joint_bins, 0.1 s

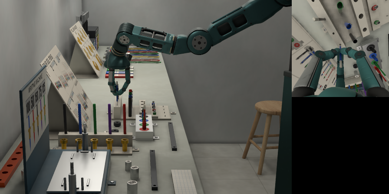R joints -58 52 50 -32 -78 -126, 443 478 109, 0 1 -100, -100 -8 0, 1, tips 0 -8 152, 8 4 152, -8 5 152. Torso joints 667. Base. Camera -1227 1226 564, 86 -45 -25, -46 -89 1

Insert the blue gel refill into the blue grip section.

127 128 138 128 119 124 0 128 128 128 128 128 128 128 128 128 128 128 128 128
